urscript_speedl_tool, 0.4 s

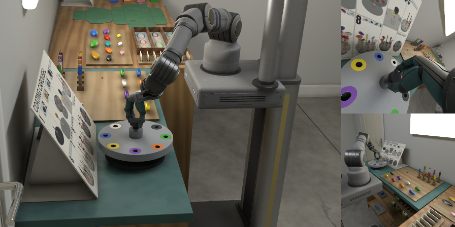R -71 672 1366, 0 100 0, -63 0 78, 29, tips 13 17 105, 19 59 106, 3 58 105. Base. Camera 785, 2 43 90, 100 -5 0

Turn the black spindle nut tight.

speedl(in_tool([0.002, 0.000, 0.000, 0.00, 0.00, -0.54]), a=5)
rq_move(153)
set_thumb([-0.007, -0.043, 0.010])
set_index([0.002, 0.034, 0.008])
set_middle([0.000, 0.015, 0.005])
set_base([0.000, 0.000, 0.000])
